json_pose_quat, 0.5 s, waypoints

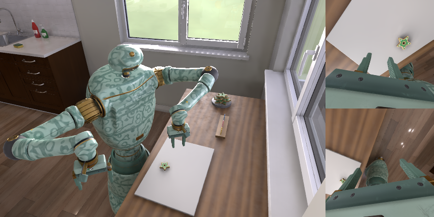R 364 -396 222, 0 -1 -100, -50 -86 1, 110. L 397 72 115, 1 0 -100, -56 -83 0, 46. Base. Camera 955 -594 943, -58 58 -56, 72 69 -4
{"right": {"position": [0.364, -0.396, 0.222], "rotation": [0.004, 0.965, -0.260, -0.001], "gripper": 0.110}, "left": {"position": [0.397, 0.072, 0.115], "rotation": [0.001, -0.955, 0.295, -0.002], "gripper": 0.046}, "base": [0.000, 0.000, 0.000]}

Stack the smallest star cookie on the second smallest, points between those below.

{"right": {"position": [0.363, -0.396, 0.222], "rotation": [0.003, 0.966, -0.260, -0.001]}, "left": {"position": [0.376, -0.019, 0.057], "rotation": [0.000, -0.928, 0.374, -0.005]}}
